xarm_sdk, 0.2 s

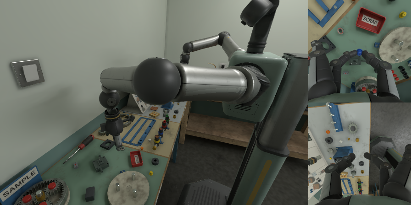R 471 -364 175, 0 -1 -100, -98 -18 0, 20, tips 0 -20 145, 23 103 129, 0 18 147, -23 102 129. L 501 413 98, -4 -4 -100, -84 54 1, 10, tips 0 14 145, 23 -94 137, 0 -13 147, -23 -99 133. Base. Camera 120 790 553, 43 -80 -42, -88 -48 3
right.set_servo_cartesian([470.8, -363.5, 174.7, 179.8, -0.3, -79.8])
right.set_gripper_position(137)
right.move_thumb(0.0, -19.9, 144.7)
right.move_index(23.0, 102.6, 128.8)
right.move_middle(0.0, 18.2, 146.5)
right.move_ring(-23.0, 102.4, 129.1)
left.set_servo_cartesian([501.0, 412.6, 97.7, 179.4, -2.9, -122.5])
left.set_gripper_position(64)
left.move_thumb(0.0, 14.0, 144.8)
left.move_index(23.0, -93.6, 136.7)
left.move_middle(0.0, -13.2, 146.6)
left.move_ring(-23.0, -98.7, 132.8)
base.move(0.0, 0.0, 0.0)

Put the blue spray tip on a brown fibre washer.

right.set_servo_cartesian([470.8, -363.5, 175.2, 179.9, -0.3, -79.8])
right.set_gripper_position(139)
right.move_thumb(0.0, -20.0, 144.7)
right.move_middle(0.0, 18.8, 146.5)
right.move_ring(-23.0, 102.4, 129.0)
left.set_servo_cartesian([480.1, 356.7, 102.0, 179.2, -4.3, -123.0])
left.set_gripper_position(0)
left.move_thumb(0.0, 12.5, 144.1)
left.move_index(23.0, -98.7, 132.0)
left.move_middle(0.0, -9.4, 144.9)
left.move_ring(-23.0, -98.6, 132.9)
